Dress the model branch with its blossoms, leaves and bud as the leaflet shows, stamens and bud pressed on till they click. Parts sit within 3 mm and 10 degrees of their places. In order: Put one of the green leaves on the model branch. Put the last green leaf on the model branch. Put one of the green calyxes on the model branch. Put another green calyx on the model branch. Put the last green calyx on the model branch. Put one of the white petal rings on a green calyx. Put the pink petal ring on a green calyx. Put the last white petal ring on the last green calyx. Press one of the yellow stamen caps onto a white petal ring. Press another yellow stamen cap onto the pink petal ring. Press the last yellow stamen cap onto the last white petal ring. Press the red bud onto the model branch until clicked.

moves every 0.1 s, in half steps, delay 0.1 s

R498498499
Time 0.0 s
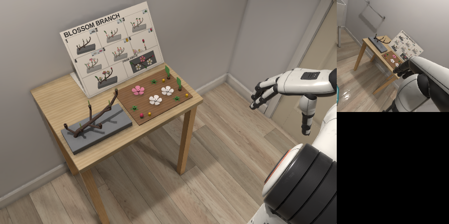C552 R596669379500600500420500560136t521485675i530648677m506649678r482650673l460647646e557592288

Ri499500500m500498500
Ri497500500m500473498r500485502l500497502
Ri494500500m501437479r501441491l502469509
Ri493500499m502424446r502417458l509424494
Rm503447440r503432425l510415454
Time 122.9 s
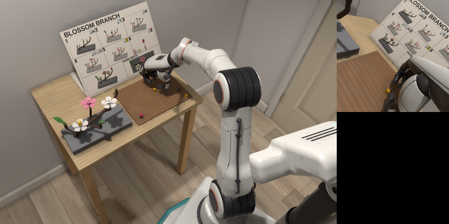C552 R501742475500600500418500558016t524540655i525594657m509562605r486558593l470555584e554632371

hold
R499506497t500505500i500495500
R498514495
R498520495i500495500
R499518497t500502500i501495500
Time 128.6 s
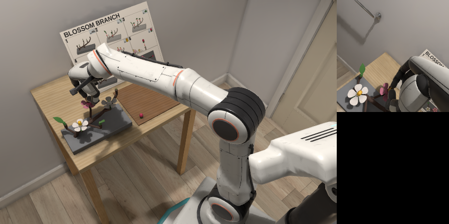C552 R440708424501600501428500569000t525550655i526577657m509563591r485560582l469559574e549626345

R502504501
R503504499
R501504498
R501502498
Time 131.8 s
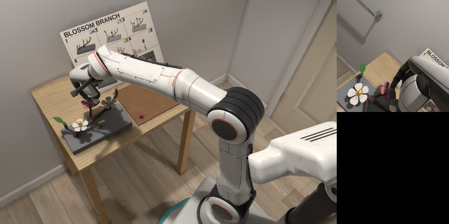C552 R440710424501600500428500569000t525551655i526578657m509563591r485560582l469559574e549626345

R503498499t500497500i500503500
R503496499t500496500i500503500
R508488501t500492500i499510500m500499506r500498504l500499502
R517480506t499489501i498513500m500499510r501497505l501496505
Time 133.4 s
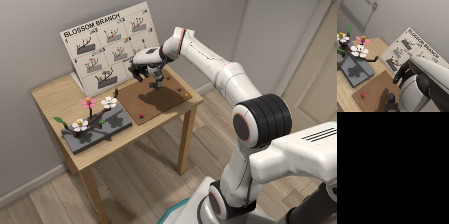C552 R495713449499600500417500556017t524540655i524594657m509562606r486557593l469556584e561624342

R598560542501490498500
R599562542501490498500
R598560542499490497500
R594558540499492497500
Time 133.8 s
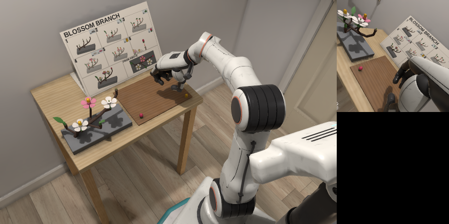C552 R517726458499600500413499549017t524540655i524594657m509562606r486557593l470555584e562625352

R579552534501494498500
R561546525501496498500
R539534517501498498500
R519524507
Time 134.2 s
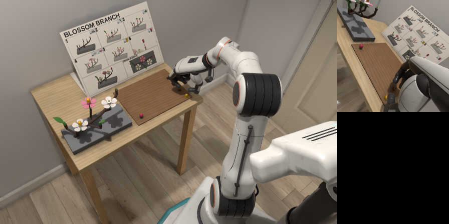C552 R536739467499600499410500544017t524540655i524594657m509562606r486557593l470555584e565630366

R506512502
hold
hold
hold
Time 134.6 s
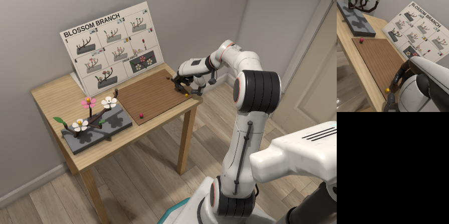C552 R537742468500600500410500544017t524540655i524594657m509562606r486557593l470555584e565630367

hold
hold
R499498497
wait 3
R497508497t501505500i501494500
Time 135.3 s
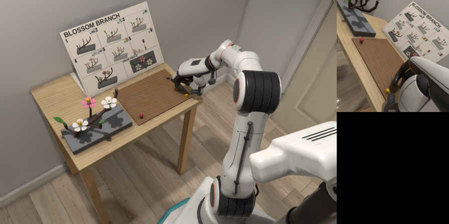C552 R537741467500600500410500544017t524540655i524594657m509562606r486557593l470555584e565630367

R496516494
R496520494i500494500
R498518495t500502500i500494500
R499514497i501494500
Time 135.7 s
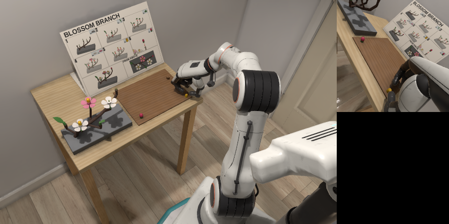C552 R536744467500600500410500544009t525544655i525588657m509562606r486557593l470555584e565630368

R499508497t500502500i501494500
Rt500503500i501494500
Rt500504500i500494500
R500498500t500505500i501494500
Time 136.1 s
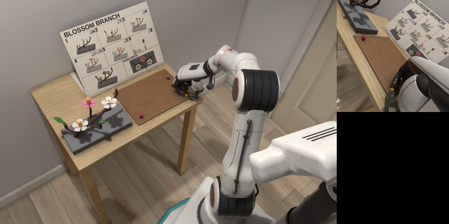C552 R536747466500600500410500544002t525547655i526580657m509562606r486557593l470555584e565631368

Rt500505500i501495500
Rt500500499i500499499
Rt500502498i500497497m499500499r500501499l500500499
Rt500503498i500496497m500499495r500500496l501500496
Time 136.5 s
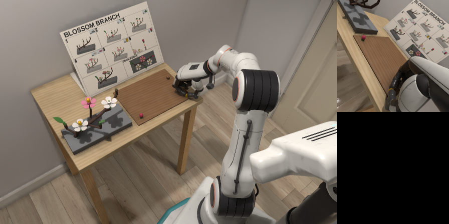C552 R536747467500600500410500544000t524549655i526577657m509562606r486557593l470555584e565631369

hold
Rt501505498m500500495r500500496l501501496
Rm500500495r499500496l501501496
Ri501496498r499500496
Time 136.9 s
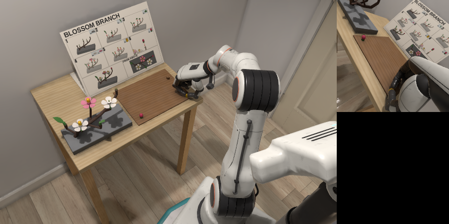C552 R536747467500600500410500544000t525549655i526576657m509561600r486557589l470556580e565631369

Rm500500496r500501496l500501497
R501496498m500500496r500501497l500501497
R499484497
R495470496m500501497r499502498l500501498
